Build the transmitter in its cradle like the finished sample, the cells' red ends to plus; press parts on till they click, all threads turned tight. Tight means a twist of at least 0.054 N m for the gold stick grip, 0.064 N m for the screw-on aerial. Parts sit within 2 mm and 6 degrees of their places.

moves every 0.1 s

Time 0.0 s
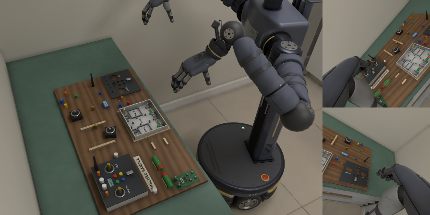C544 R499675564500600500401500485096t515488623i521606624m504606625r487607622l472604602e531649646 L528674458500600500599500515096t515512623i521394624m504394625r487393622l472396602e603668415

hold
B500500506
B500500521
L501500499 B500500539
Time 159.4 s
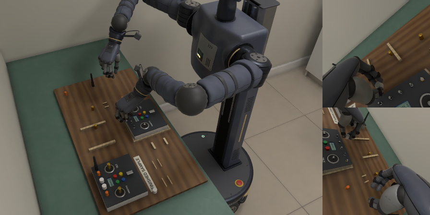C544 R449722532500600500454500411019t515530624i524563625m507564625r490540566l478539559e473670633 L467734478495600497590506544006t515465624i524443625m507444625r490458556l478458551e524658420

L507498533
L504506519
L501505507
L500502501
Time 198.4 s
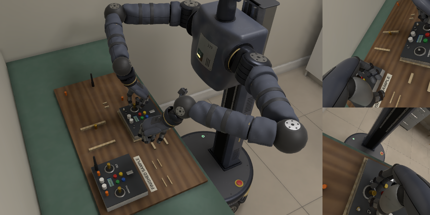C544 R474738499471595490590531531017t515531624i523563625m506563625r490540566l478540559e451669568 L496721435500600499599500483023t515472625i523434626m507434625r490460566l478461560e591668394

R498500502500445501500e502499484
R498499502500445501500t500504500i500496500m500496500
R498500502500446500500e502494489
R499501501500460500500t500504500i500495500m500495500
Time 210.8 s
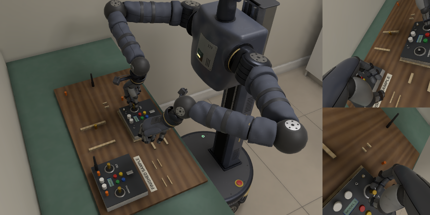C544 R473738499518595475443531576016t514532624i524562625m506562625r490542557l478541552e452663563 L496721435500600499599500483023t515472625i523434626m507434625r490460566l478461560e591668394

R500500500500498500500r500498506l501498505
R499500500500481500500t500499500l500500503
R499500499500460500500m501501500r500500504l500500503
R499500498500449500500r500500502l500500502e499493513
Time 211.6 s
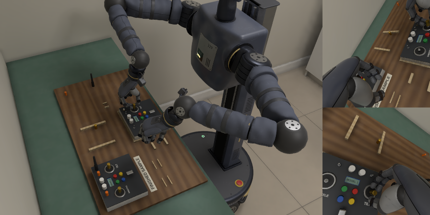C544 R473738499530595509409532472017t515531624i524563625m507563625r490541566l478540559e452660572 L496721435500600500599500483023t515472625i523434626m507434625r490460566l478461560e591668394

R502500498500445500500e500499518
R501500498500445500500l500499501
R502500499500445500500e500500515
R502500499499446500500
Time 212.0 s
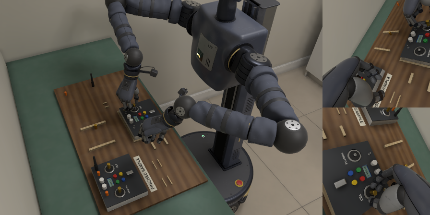C544 R473738499514595529459532414017t515531624i524563625m507563625r490540566l478539560e452660579 L496721435500600500599500483023t515472625i523434626m507434625r490460566l478461560e591667394

R502500499499447500500
R502500500500448500500l501500500e499505503
R502500501500448500500
R502500501499447500500
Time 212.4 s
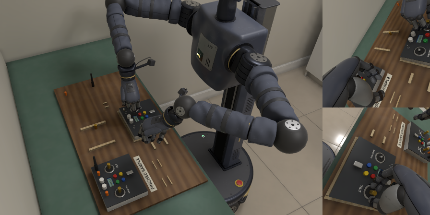C544 R473738499493595531523532408017t515531624i524563625m507563625r490541566l479539560e451663580 L496721435500600499599500483023t515472625i523434626m507434625r490460566l478461560e591667394

R502500501499445500500e499509490
R502500502500445500500
R502500502500445501500
R502500502500445500500
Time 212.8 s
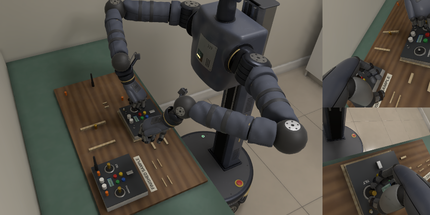C544 R474738499471595512587531463017t515531624i524563625m507563625r490541566l479539560e451667575 L496721435500600499599500483023t515472625i523434626m507434625r490460566l478461560e591668394

R501500503500445500500e500506482
R500500503500445500500
R499500502500445500500e502499480
R499500502500445500500t500504500i500496500m500496500
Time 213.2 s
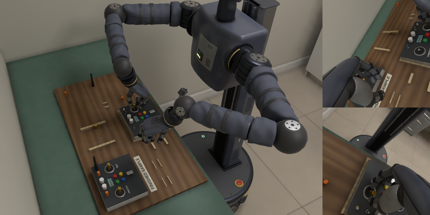C544 R474738499471595490590531530017t515531624i524563625m507563625r490541566l479539560e451669568 L496721435500600499599500483023t515472625i523434626m507434625r490460566l478461560e591668394

R498499502500445501500
R499500501500459500500t500504500i500495500m500496500e501496491
R500501501500482500500t500504500i500495500m500495500
Rt500504500i500495500
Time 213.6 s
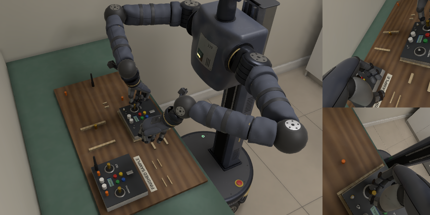C544 R474738499481595475559531575008t515535624i524557626m507557625r490541566l479539560e452668563 L496721435500600500599500483023t515472625i523434626m507434625r490460566l478461560e591667394

Rt500499500i499500500m500495500
Rm500495500
Rt501507498i499496499m499498499
R499500500500500500500t501515495i499492497m499496497r500500497l500500498
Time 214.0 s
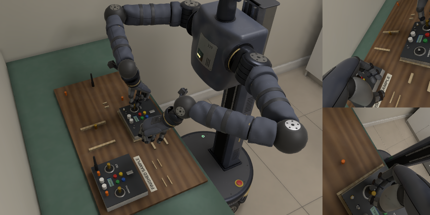C544 R474738499481595476559531574006t515535624i524557626m506555626r490541566l479539560e452668563 L496721435500600499599500483023t515472625i523434626m507434625r490460566l478461560e591668394

R500500499500512500500t501518495i499491498m499495497l501500497
R501500499500533500500t501515495i498492497r500500497
R501500498500547500500i498491497r500500497l501501497e498503513
R501500498500552500500t503514495i498490496m500496498r500500497
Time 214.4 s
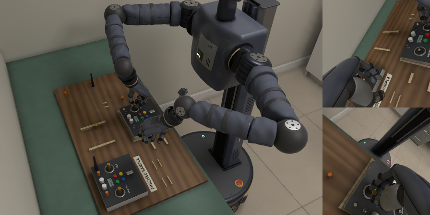C544 R474738499471595489588531536002t513538624i524556626m506554624r490540562l479540556e451669566 L496721435500600499599500483023t515472625i523434626m507434625r490460566l478461560e591667394

R500501498500552500500t504515495l500500498e499497516
R500500498500552500500t504517494i497489496m500495497r500500497l500500498
R500500498499552500500t505518493m500495497l500500498
R499500498499552500500i497488495r500501497l500501498e500492518
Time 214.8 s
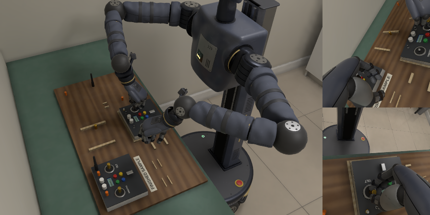C544 R473738499470595510590531471002t513538624i524556626m506553624r490540559l479540554e451668573 L496721435500600499599500483023t515472625i523434626m507434625r490460566l478461560e591668394

R499500499500552500500t505518493i497488495l500501498
R498500499500553500500r500501498
R498500499500553500500t504518493i497490496m499494497r500501498l500501499
R498500499500552500500e502485507
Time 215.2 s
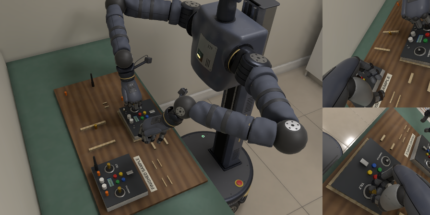C544 R473738499489595530534532412000t512539623i525555625m506553623r490542557l478541552e451664580 L496721435500600500599500483023t515472625i523434626m507434625r490460566l478461560e591668394

R499500499500541500500
R500500499499520500500r500502499l500501499
hold
hold
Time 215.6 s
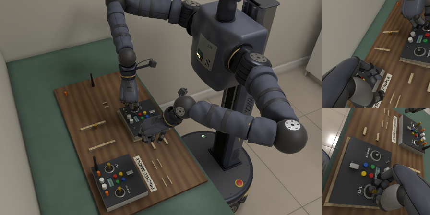C544 R473738499497595530509531405000t510540623i525555625m505553623r490543556l478542550e452661581 L496721435500600499599500483023t515472625i523434626m507434625r490460566l478461560e591668394

hold
Rt506509497i497495498m500499499r499499502l501499502
Rt505498500i499502499m501506501r500497506l501497504
Rt505490502i499508500m501510502r500497509l501498506
Rt506489502i499509500m501511502l501498507
Rt504490501i499508500m501509502l500499505
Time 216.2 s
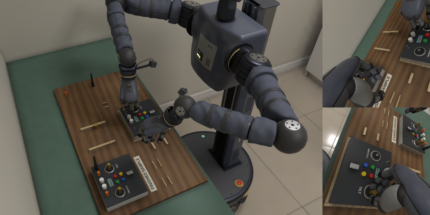C544 R473738499497595530510531405010t514535624i524559625m506559624r490540563l479540555e452661581 L496721435500600499599500483023t515472625i523434626m507434625r490460566l478461560e591668394

Rt501496500i499503500m500503500r500500502
Rt499500500l500500501
Rm500499500r500500501
Ri500499500
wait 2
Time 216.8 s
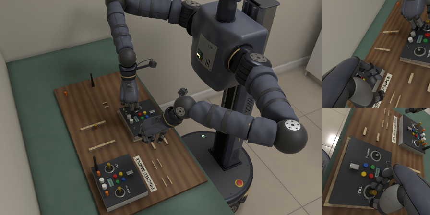C544 R473738499497595531510531405019t515530624i523564625m506564625r490540566l479539559e452661581 L496721435500600499599500483023t515472625i523434626m507434625r490460566l478461560e591668394

hold
hold
R500500500500497500500
R501500501501478500500
R502500501501458500500
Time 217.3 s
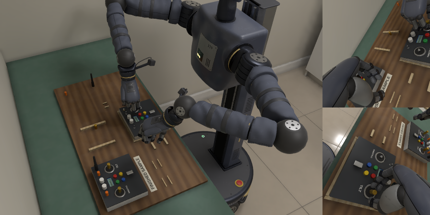C544 R473738499490595530531532410019t515530624i523564625m506564625r490540566l479539559e452662580 L496721435500600499599500483023t515472625i523434626m507434625r490460566l478461560e591668394

R502500501500450500500
R501500501499448500500e499509488
R501500502499447500500
R502499502500447500500
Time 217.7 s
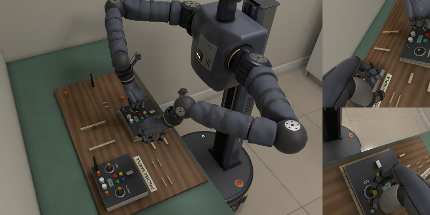C544 R473738499472595514585531458019t515530624i523564625m506564625r490540566l479539559e451666576 L496721435500600499599500483023t515472625i523434626m507434625r490460566l478461560e591668394

R501500502500448500500e500506482
R500500502500448500500
R500500503500447500500
R500500503500447500500t500504500i500497500m500496500e502500482
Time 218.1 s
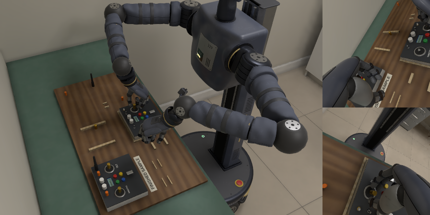C544 R474738499471595490590531531019t515530624i523563625m506564625r490540566l479539559e451669569 L496721435500600500599500483023t515472625i523434626m507434625r490460566l478461560e591667394

R499500502500448501500t500505500i500496500m500495500
R498500501500452501500t500505500m500495500
R499500501500470500500t500505500i500496500m500495500
R500500501500489500500t500505500i500496500m500495500
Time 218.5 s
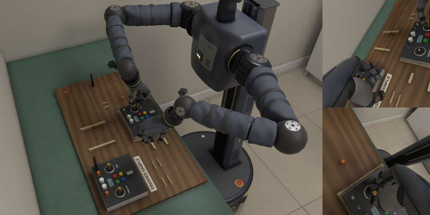C544 R473738499481595476559531574009t515535625i523559625m506558626r490540566l479539559e452669564 L496721435500600499599500483023t515472625i523434626m507434625r490460566l478461560e591668394

Rt500500499m500494500
Rt500500499i500496500m500500499
Ri500496500
Ri500496500
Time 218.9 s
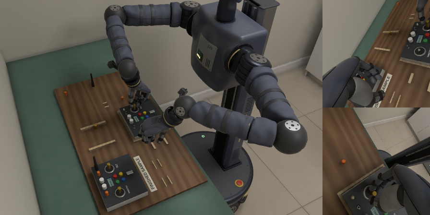C544 R473738499480595476559531575008t515534624i524555626m507558625r490540566l479539559e452669564 L496721435500600499599500483023t515472625i523434626m507434625r490460566l478461560e591668394

Rt500504499i500499499m500496499
R500500500500504500500t501511497i499497498m499493498r500500498l500500498
R501500499500523500500t502517494i498494497m499491497r500500497l501500497e499499505
R501500498500544500500t502515495i499495498m499492497
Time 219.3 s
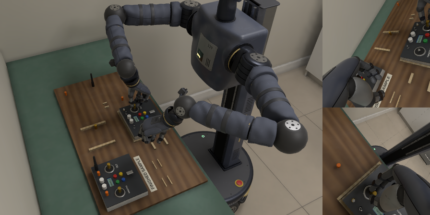C544 R474738499475595481575531559005t514536624i523554625m506557626r490540564l479539557e452669564 L496721435500600500599500483023t515472625i523434626m507434625r490460566l478461560e591667394

R501500497500554500500t502513496r500500497l501501497e498500515
R500500497499556500500t504515495i499495498m500490495r500500497
R499500497499556500500t505516495i498494498m500489495l500500498e499496518
R499500497500555500500t506518494m499487494r500500497l500500498
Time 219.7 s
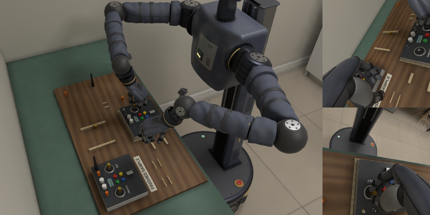C544 R474738499469595506594531484003t511537623i523552624m507558626r490540561l479540555e451669571 L496721435500600500599500483023t515472625i523434626m507434625r490460566l478461560e591667394

R498500498500555500500t508517494m499486493l500500498e500493518
R497501498499556500500t510517494r500501497l500501498
R497500498499555501500m499486493l500501498e501487517
R496500499500551501500t513516494m498484492
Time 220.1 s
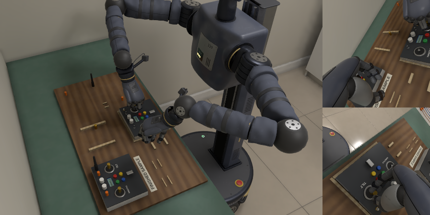C544 R474738499483595526552531421002t508539623i523551624m507559626r490541558l479541552e451665578 L496721435500600499599500483023t515472625i523434626m507434625r490460566l478461560e591667394

R497501499500533500500t515516494r499501499l500501499
R498500500500513500500t515513496i499498499r499501499l500501499
Rt516515495i499498499m499483492e501495499
Rr500501499
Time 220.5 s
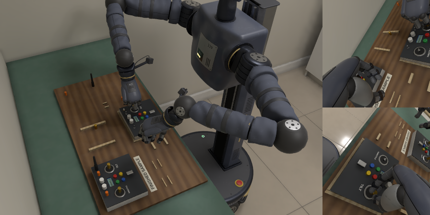C544 R473738499489595528535530411001t508539623i523550624m507559626r490542557l478542551e451662580 L496721435500600500599500483023t515472625i523434626m507434625r490460566l478461560e591667394

Rt517516494m498484492
Rt513513496m498487494
Rt505505499i500499500m500495498
Rt500499500i500501500m501501500r500499500
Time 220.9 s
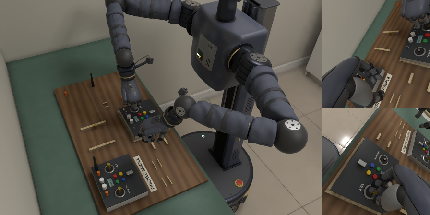C544 R473738499489595528535531412001t508539623i523550624m506560626r490542556l478542551e451662580 L496721435500600499599500483023t515472625i523434626m507434625r490460566l478461560e591668394

Rt500497500i500502500m501502500
R500501499t500496500i500504500m501503500
Rt501496500i500505500m501504500
Rt504494501i501512501m500505499r500499504l500499501
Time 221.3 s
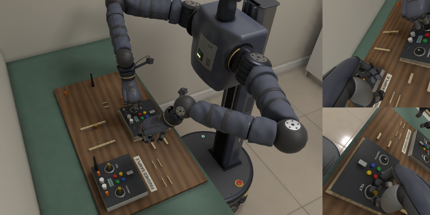C544 R474738499489595529535531412009t508535623i523554623m507564626r490541556l478542551e451662580 L496721435500600499599500483023t515472625i523434626m507434625r490460566l478461560e591668394

Rt505495501i501514502m499502499r500499503l501498505
Rt505497501i500513501m499500499r500499507l500499504
Rt504498501i500504501l500499503
Ri500499501m500499500l500500502
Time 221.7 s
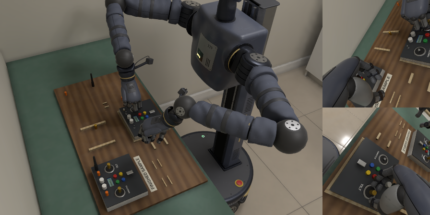C544 R473738499489595529535531412021t514530624i524566625m506565625r490540563l478540555e451662580 L496721435500600499599500483023t515472625i523434626m507434625r490460566l478461560e591668394

Rm500499500r500500502
Ri500498500r500500502l501500502
hold
Rl500500502
Rl500500502
R500498500r500500501
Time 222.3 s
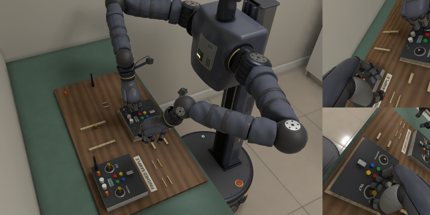C544 R473738499489595529535531412019t515530624i524564625m506564625r490540565l478540558e451662580 L496721435500600499599500483023t515472625i523434626m507434625r490460566l478461560e591668394

R499490500500501500500
R495481498499504500500t500497500i500503500m500503500l500499501
R482484491496515499500
R467494484492528498500
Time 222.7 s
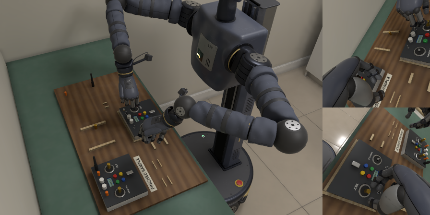C544 R470732497492596527526528408023t515528624i524566625m506566625r490540566l478539560e452660582 L496721435500600499599500483023t515472625i523434626m507434625r490460566l478461560e591668394

R456500478489537499500e500501506
R451502476487541501500e500499500
R450502475487543503500
R451502475487543505500
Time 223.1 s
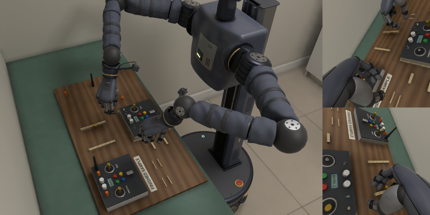C544 R450733486504599511468511406025t515527624i524567625m506567625r490540566l478539560e452661582 L496721435500600499599500483023t515472625i523434626m507434625r490460566l478461560e591667394

R456503476489540507500
R462504479491535507500
R476509486494523505500
R490514494498510503500
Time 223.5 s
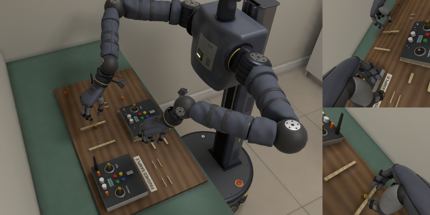C544 R435734477498600497428497430025t515527624i524567625m506567625r490540566l478539560e451665574 L496721435500600499599500483023t515472625i523434626m507434625r490460566l478461560e591667394

R498511499e500504494
R500505500
hold
R500500500
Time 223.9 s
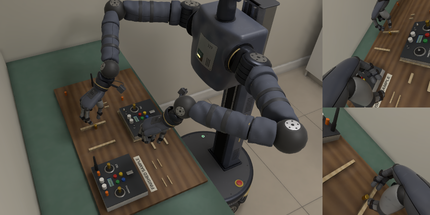C544 R433738477496600497425495434025t515527624i524567625m506567625r490540566l478539560e451667572 L496721435500600499599500483023t515472625i523434626m507434625r490460566l478461560e591667394

R500501500
R500508501
R500518501
R500521500
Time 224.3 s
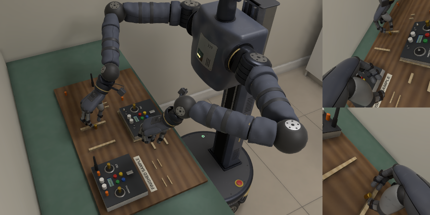C544 R433743477496600497425495434025t515527624i524567625m506567625r490540566l478539560e451669572 L496721435500600499599500483023t515472625i523434626m507434625r490460566l478461560e591667394

R500519500t500504500i500496500m500497500
R500512501t500506500i500495500m500495500
Ri500495500m500495500
Rt501505500i500494500m500495500
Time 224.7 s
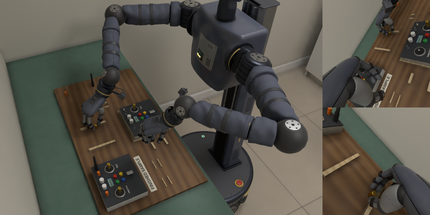C544 R434747477496600497425495434016t515531624i524562626m506562625r490540566l478539560e451672571 L496721435500600499599500483023t515472625i523434626m507434625r490460566l478461560e591667394

Rt500505500i500495500m500495500
Ri500494500m500495500
Rt500505500i500494500m500495500
Rt500505500i500494500m500495500
